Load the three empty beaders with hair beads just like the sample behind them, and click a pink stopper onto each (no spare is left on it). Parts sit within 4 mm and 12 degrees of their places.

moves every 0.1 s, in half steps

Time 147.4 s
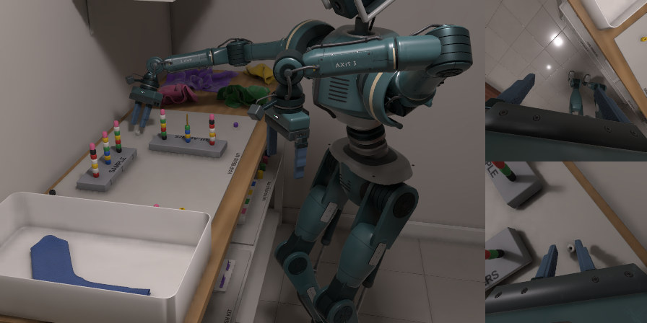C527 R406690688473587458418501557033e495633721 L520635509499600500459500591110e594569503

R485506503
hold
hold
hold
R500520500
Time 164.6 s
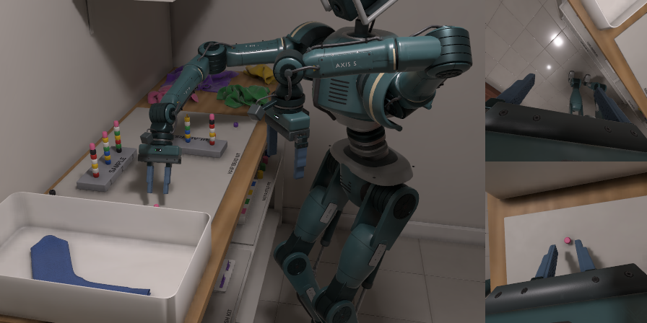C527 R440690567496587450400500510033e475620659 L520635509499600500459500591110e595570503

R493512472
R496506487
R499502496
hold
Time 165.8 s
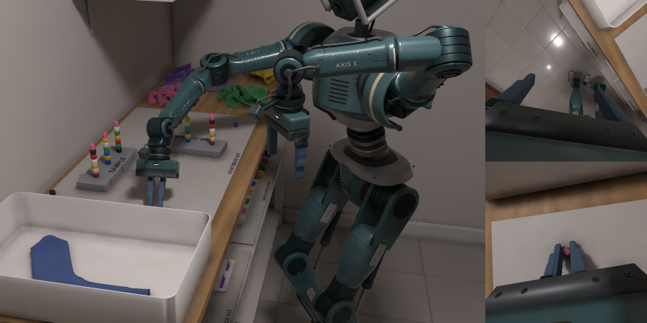C527 R439697563495587450400500510014e476626653 L520635509499600500459500591110e595570503

hold
R502482519e492478521
R506466540
R509456567
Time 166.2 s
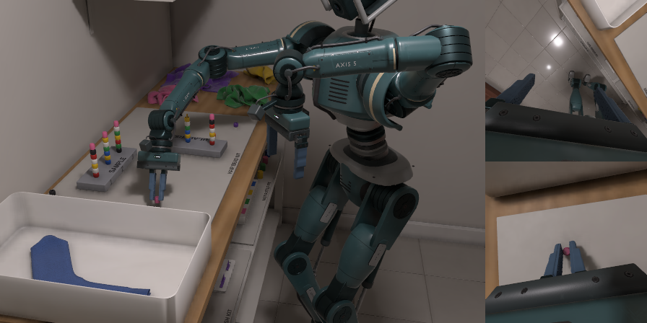C527 R440693569495587450400500510014e475622658 L520635509499600500459500591110e595570503

R513454586500502500500
R513454597
R515458597500502498500
R515460599500504498500
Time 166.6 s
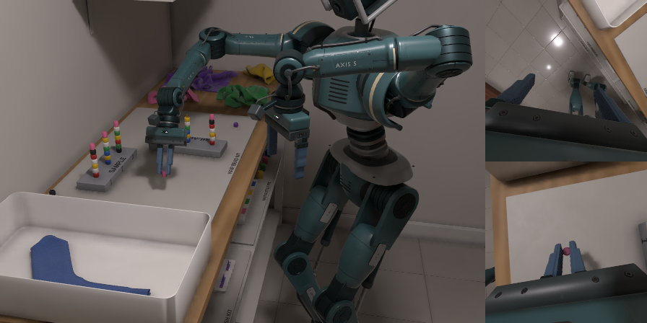C527 R443683589494586450401500512014e474613680 L520635509499600500459500591110e595570503

R514462601
R514464601500502500500e529476598
R514464601500502500500e537478597
R514466601e544484595
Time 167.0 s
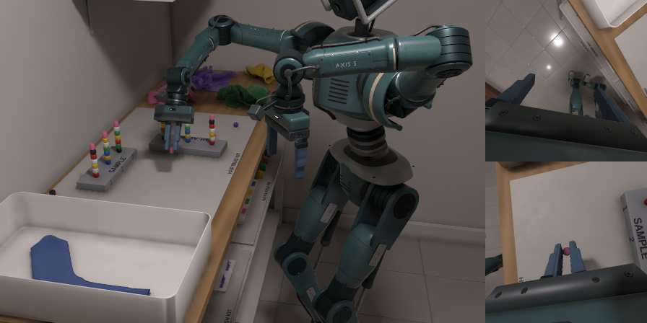C527 R446675611493586450401500514014e480608702 L520635509499600500459500591110e595570503

R514468603502502498500e549494590
R514468603502504500500
R516468603
R514468603500502500500
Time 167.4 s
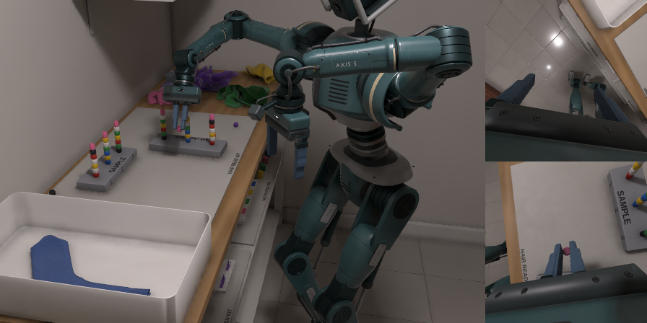C527 R449668631491586450401499516014e493608722 L520635509499600500459500591110e595570503

R514470603500502498500
R514472605500502498500
R514476603502502500500
R512482592502502500500
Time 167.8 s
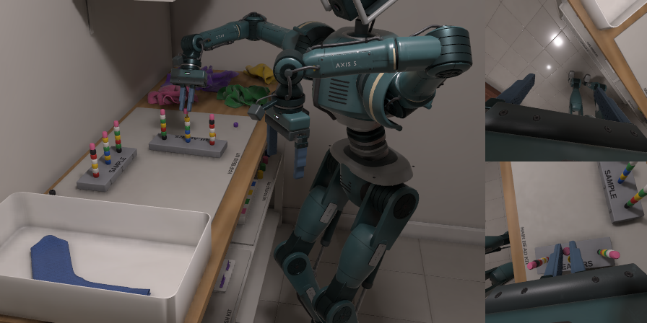C527 R453662656490586451402500518014e509613736 L520635510499600500459500591110e595570503

R509490575500502498500
R503502547500502498500
R500512520
R499510506
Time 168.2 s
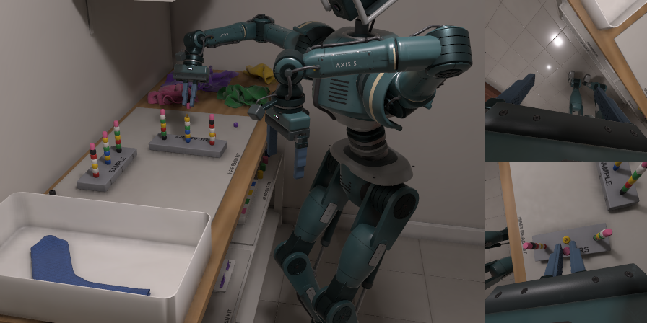C527 R454662664491587451402500519014e516615740 L520635509499600500459500591110e595570503

R500504502
hold
hold
R495504476
R493506456
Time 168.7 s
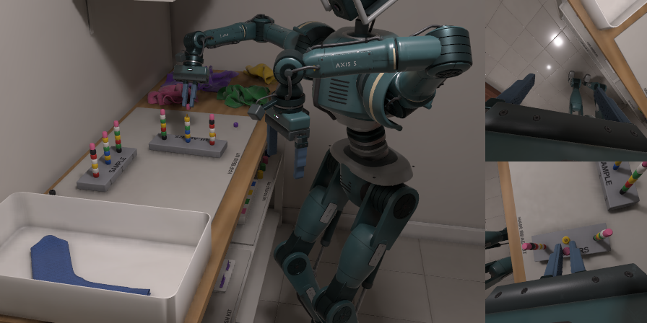C527 R453663663491586451402500519014e515615740 L520635510499600500459500591110e595570503

R495510466
R498512489
R498514500
R500514502
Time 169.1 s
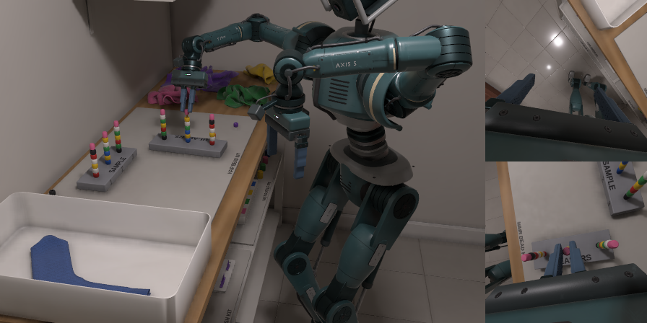C527 R452665658491587451402500519014e512614738 L520635510499600500459500591110e595570503

R500510500
hold
hold
hold
R500508500
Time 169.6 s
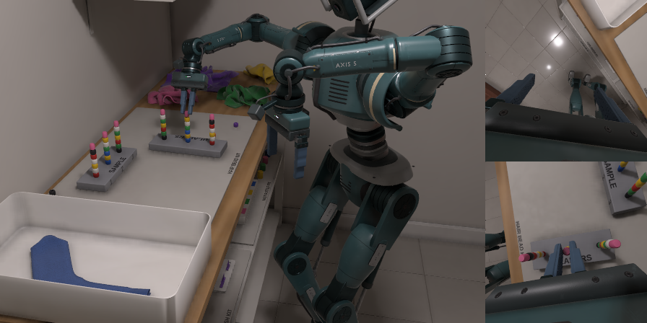C527 R453667658491587451402500519014e512614738 L520635509499600500459500591110e595570503

R500516500
R500524500
R500532500
R498538500
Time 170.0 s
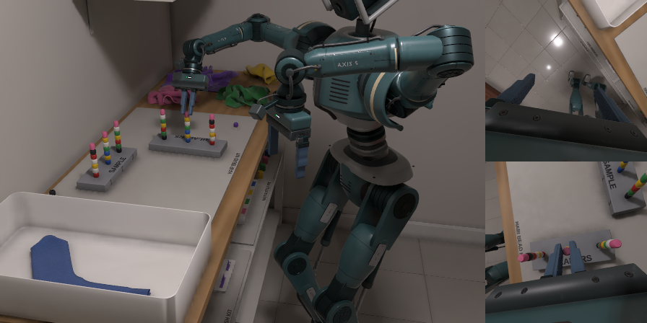C527 R453667658489586450402499519014e512614738 L520634510499600500459500591110e595570503

R498546500
hold
R500542502
hold
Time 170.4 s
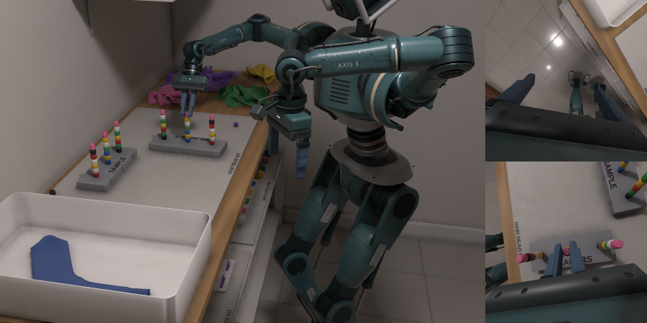C527 R453668658489585449402499519014e512615738 L520635509499600500459500591110e595570503

hold
R498524502
R500510502
R500502502
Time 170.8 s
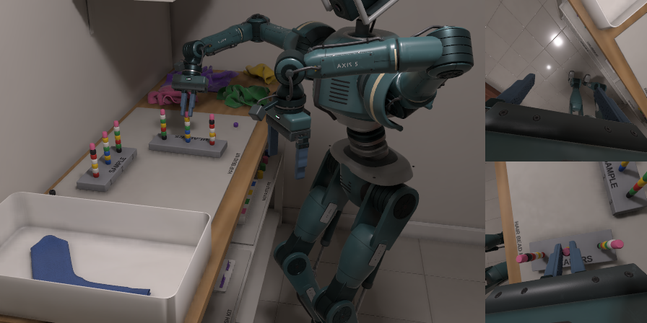C527 R453668658490586450402500519014e512615738 L520635509499600500459500591110e595570503

R500496502
R498494502
hold
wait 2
R500496502
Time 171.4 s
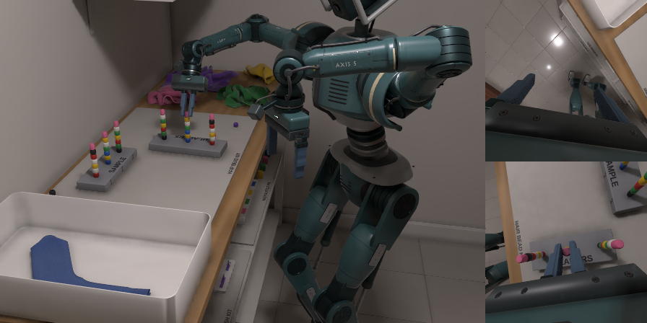C527 R453668658491586451402501519014e511614738 L520635509499600500459500591110e595570503

R500498502500500502519
hold
R500500502
hold
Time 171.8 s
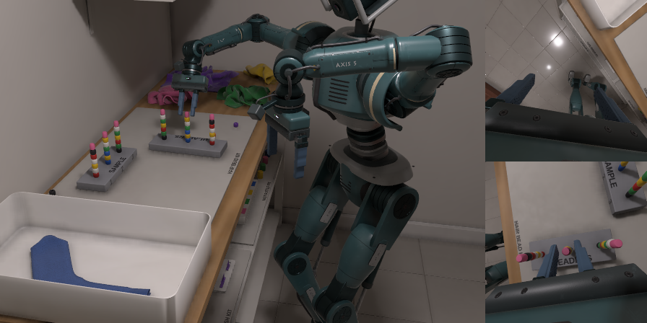C527 R452668659490586450402500519033e512615738 L520635510499600500459500591110e595570503

R500500500
R502484509
R508466522
R519468537
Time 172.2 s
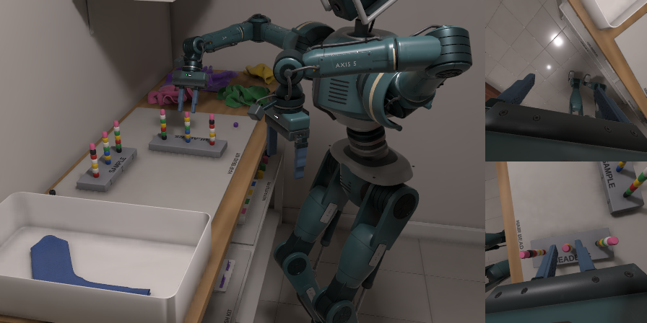C527 R453666660490586450402500519033e514615739 L520635509499600500459500591110e595570503

R533478548
R546484554
R556488558e576534526
R560490557e576540519
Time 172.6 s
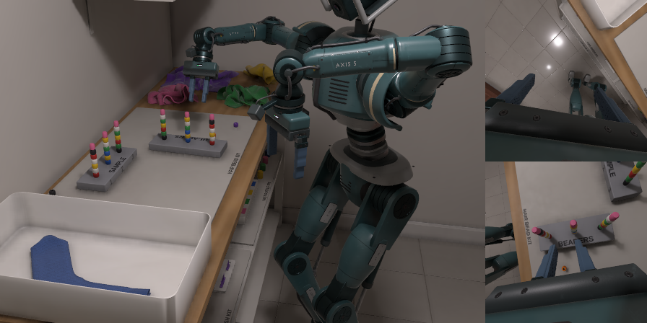C527 R461661671490586450402500519033e528620745 L520635509499600500459500591110e595570503

R560492555e578534516
R550494547502500498500e562528508
R536494532e544520505
R517498516
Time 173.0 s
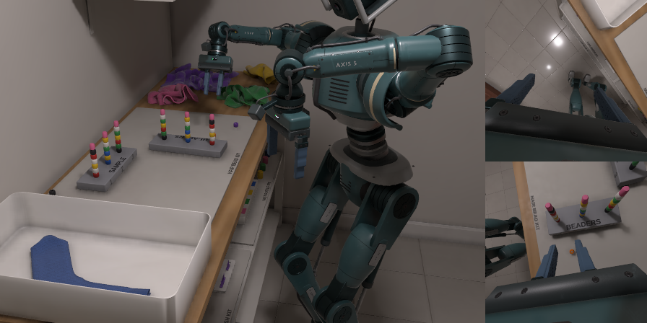C527 R473658682490586451402500520033e542626747 L520635509499600500459500591110e595570503

hold
hold
hold
hold
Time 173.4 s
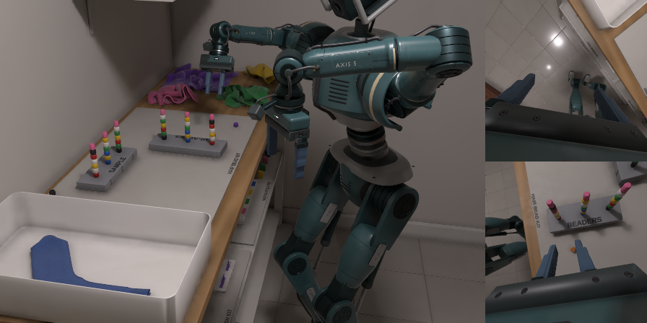C527 R474659683490587451402500519033e543626747 L520635509499600500459500591110e595570503

hold
hold
hold
hold
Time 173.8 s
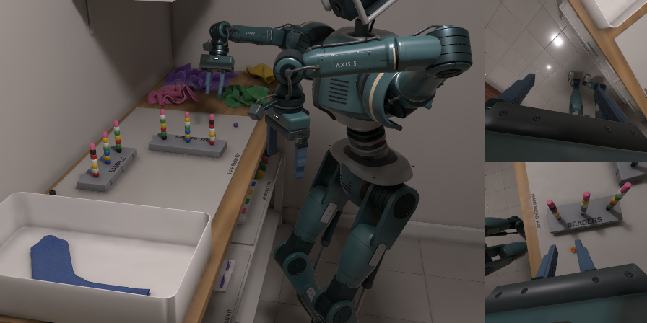C527 R474659683490587451402500519033e543626747 L520635509499600500459500591110e595570503

hold
hold
hold
hold
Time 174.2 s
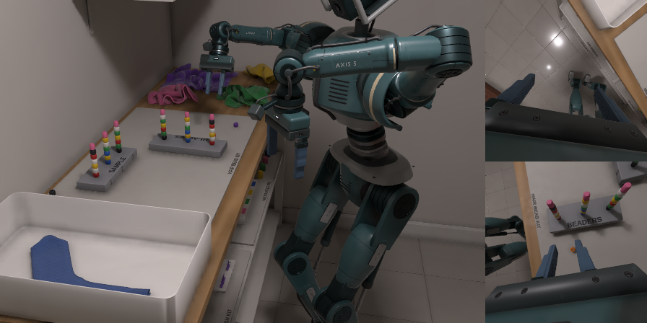C527 R474659683490587451402500519033e543626747 L520635509499600500459500591110e595570503

done
